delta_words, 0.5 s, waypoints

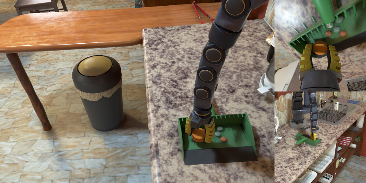R 129 592 469, 0 100 1, 83 0 -56, 36. Camera 635, -5 67 74, 100 8 0

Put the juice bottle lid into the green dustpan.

R down 20 tipaway 0 close 6
